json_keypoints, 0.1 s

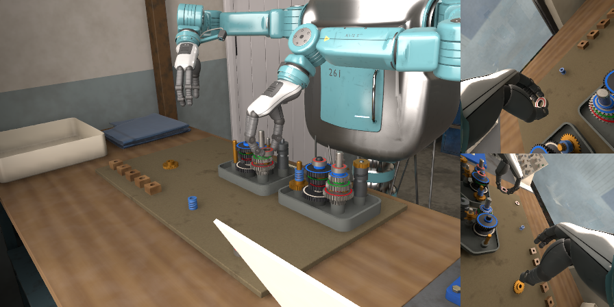R 496 -230 1014, 1 0 -100, 77 64 0, 71, tips 15 3 124, 24 89 126, 6 90 126. L 513 69 950, 0 0 -100, -99 11 0, 21, tips 15 -28 124, 24 -64 125, 6 -65 125. Base. Camera 1048 652 1227, -57 -75 -34, -78 62 -6
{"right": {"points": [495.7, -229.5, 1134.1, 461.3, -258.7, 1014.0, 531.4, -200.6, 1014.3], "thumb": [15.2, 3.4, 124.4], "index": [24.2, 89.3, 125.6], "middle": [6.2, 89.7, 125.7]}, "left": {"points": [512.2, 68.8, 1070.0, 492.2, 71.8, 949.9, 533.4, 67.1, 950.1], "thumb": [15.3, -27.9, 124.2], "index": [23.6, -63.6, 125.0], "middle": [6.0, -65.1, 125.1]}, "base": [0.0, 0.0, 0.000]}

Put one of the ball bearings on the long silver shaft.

{"right": {"points": [495.7, -229.4, 1134.2, 461.2, -258.7, 1014.0, 531.6, -200.3, 1014.4], "thumb": [15.5, 3.8, 124.5], "index": [24.2, 89.5, 125.6], "middle": [6.2, 89.9, 125.8]}, "left": {"points": [482.5, 28.2, 1090.7, 470.1, 31.4, 970.7, 496.0, 26.1, 970.8], "thumb": [15.7, -39.4, 121.3], "index": [22.9, -58.7, 123.7], "middle": [5.8, -58.4, 122.4]}, "base": [0.1, 0.0, 0.000]}
